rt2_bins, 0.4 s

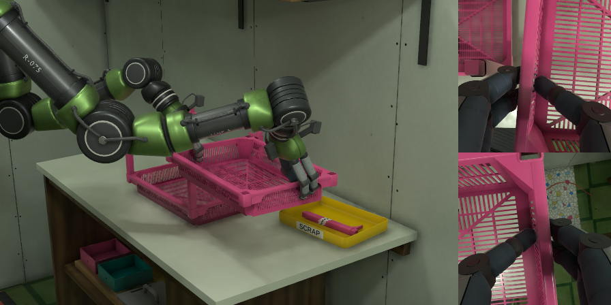R 703 -259 217, 36 7 -93, 29 -96 4, 0, tips 0 -6 145, 12 8 147, -12 7 146. L 528 22 216, 41 16 -90, 31 -95 -3, 0, tips 0 7 144, 12 -7 147, -12 -6 146. Base. Camera 253 -1589 758, 20 93 -31, 98 -22 -2

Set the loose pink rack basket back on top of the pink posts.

0 131 175 156 128 128 132 255 128 128 128 128 128 128 128 128 128 128 173 156 128 128 131 254 128 128 128 128 128 128 128 128 128 128 128 128
